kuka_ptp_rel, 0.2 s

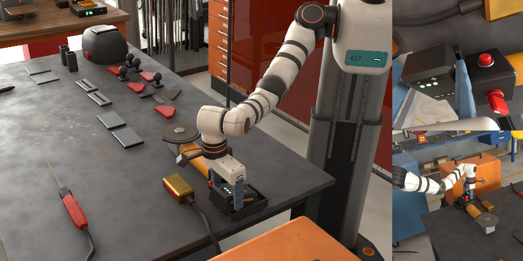R joints 47 21 52 17 -105 -148, 500 -368 63, -6 7 -100, -70 -71 -1, 85. Torso joints 841. Camera 1432 -191 776, -84 -21 -50, -24 97 -2

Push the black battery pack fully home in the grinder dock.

PTP_REL {A1 -1.48, A2 0.52, A3 2.85, A4 -0.12, A5 0.33, A6 0.29}
